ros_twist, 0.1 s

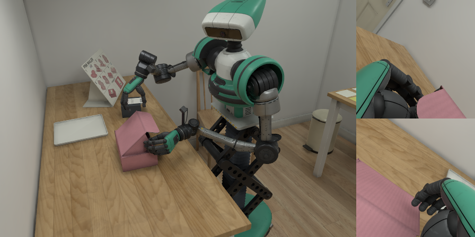R 471 -78 1052, -12 11 -99, 99 3 -12, 54, tips 15 12 125, 21 82 125, 4 81 125, -13 82 122, -27 84 109. L 476 103 967, 94 -31 -14, -32 -94 -6, 0, tips 15 -37 124, 21 -51 124, 4 -51 125, -12 -48 121, -27 -52 109. Base. Camera 685 1074 1605, -30 -83 -47, -94 35 -2

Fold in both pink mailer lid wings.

right_twist: {linear: {x: 0.001, y: 0.220, z: -0.045}, angular: {x: -0.41, y: 0.29, z: 0.30}}
right_gripper: {position: 0.055}
right_thumb: {thumb_x: 0.000, thumb_y: 0.000, thumb_z: 0.000}
right_index: {index_x: 0.000, index_y: 0.000, index_z: 0.000}
right_middle: {middle_x: 0.000, middle_y: 0.000, middle_z: 0.000}
right_ring: {ring_x: 0.000, ring_y: 0.000, ring_z: 0.000}
right_little: {little_x: 0.000, little_y: 0.000, little_z: 0.000}
left_twist: {linear: {x: 0.000, y: 0.000, z: 0.000}, angular: {x: 0.00, y: 0.00, z: 0.00}}
left_gripper: {position: 0.000}
left_thumb: {thumb_x: 0.000, thumb_y: 0.000, thumb_z: 0.000}
left_index: {index_x: 0.000, index_y: 0.000, index_z: 0.000}
left_middle: {middle_x: 0.000, middle_y: 0.000, middle_z: 0.000}
left_ring: {ring_x: 0.000, ring_y: 0.000, ring_z: 0.000}
left_little: {little_x: 0.000, little_y: 0.000, little_z: 0.000}
cmd_vel: {linear: {x: 0.000, y: 0.000}, angular: {z: 0.00}}
